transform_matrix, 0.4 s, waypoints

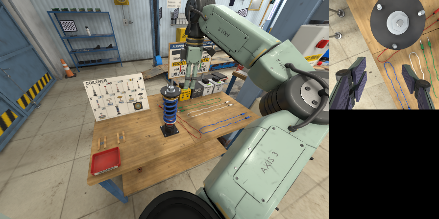R 714 59 390, 0 1 -100, 96 27 0, 60. Base. Head 17 41. Camera 237 25 624, 72 22 -66, 30 -96 0
matrix: -0.274 0.962 0.001 0.714 0.962 0.274 0.008 0.059 0.007 0.003 -1.000 0.390; gripper: 0.060
base: 0.000 0.000 0.000
head: 0.300 0.714

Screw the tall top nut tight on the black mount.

matrix: -0.274 0.962 0.005 0.710 0.962 0.274 0.002 0.003 0.000 0.005 -1.000 0.388
head: 0.297 0.714
